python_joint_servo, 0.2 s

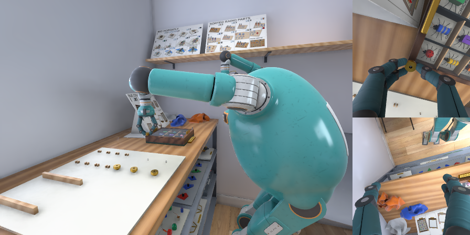R joints 143 116 -83 129 124 -110 -42, 291 -359 245, 0 0 -100, 0 100 0, 126, tips 0 -75 146, 12 74 147, -12 74 147. L joints 115 51 -86 82 -79 83 -97, 571 119 60, 0 0 -100, -88 -47 0, 16, tips 0 18 145, 12 -16 146, -12 -15 146. Torso joints 414. Base. Camera -43 822 299, 51 -84 -17, -86 -52 -3
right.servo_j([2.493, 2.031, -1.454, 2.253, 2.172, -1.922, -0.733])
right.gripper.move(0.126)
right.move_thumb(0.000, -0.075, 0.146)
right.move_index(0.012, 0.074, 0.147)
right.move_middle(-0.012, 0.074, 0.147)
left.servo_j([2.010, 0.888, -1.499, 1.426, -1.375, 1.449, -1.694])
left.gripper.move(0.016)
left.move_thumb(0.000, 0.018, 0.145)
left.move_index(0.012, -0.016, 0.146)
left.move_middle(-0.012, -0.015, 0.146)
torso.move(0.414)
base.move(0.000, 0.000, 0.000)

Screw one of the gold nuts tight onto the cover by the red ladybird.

left.servo_j([1.986, 0.894, -1.462, 1.436, -1.399, 1.464, -2.145])
left.gripper.move(0.001)
left.move_thumb(0.000, 0.003, 0.139)
left.move_index(0.012, -0.005, 0.143)
left.move_middle(-0.012, -0.005, 0.142)
